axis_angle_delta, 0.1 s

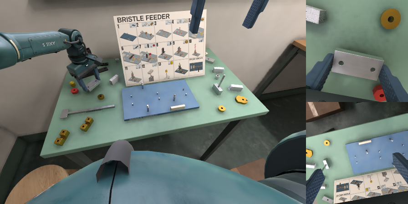R 359 -212 1157, 0 0 -100, 0 100 0, 110. L 624 168 836, 0 0 -100, -76 64 0, 72. Base. Head -12 50. Camera 105 -16 1258, 63 -13 -77, -21 -98 0

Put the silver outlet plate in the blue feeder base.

right position: 0.0 0.0 0.0
left position: -2.2 -2.6 1.4; rotation: 0.00 0.00 1.00 6.8; gripper: 6.2
base: 0.0 0.0 0.0
